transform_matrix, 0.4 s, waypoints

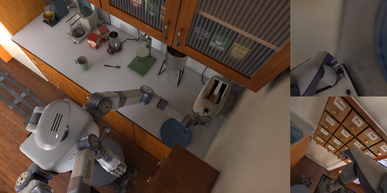R 289 50 344, 0 0 -100, 100 0 0, 96, tips 15 -12 123, 21 106 124, 4 106 125, -13 107 122, -28 104 102. L 584 647 43, -7 76 -65, -100 -4 5, 7, tips 17 -31 124, 17 -61 125, 7 -44 66, -10 -40 59, -21 -40 53. Base. Camera 464 22 1376, -22 36 -91, 83 56 2
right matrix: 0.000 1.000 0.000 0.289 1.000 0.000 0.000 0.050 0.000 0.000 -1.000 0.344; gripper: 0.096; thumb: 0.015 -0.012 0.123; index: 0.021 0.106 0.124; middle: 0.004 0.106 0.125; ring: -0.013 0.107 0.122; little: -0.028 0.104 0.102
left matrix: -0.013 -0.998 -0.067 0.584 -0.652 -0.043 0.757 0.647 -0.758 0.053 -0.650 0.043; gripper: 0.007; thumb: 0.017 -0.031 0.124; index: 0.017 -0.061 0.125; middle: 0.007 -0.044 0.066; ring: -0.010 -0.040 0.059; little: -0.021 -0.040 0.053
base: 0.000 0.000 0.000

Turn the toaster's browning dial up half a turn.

left matrix: -0.136 -0.974 -0.181 0.585 -0.659 -0.047 0.751 0.647 -0.740 0.221 -0.635 0.043; gripper: 0.000; thumb: 0.017 -0.052 0.116; index: 0.020 -0.040 0.116; middle: 0.007 -0.045 0.063; ring: -0.010 -0.042 0.056; little: -0.021 -0.041 0.051
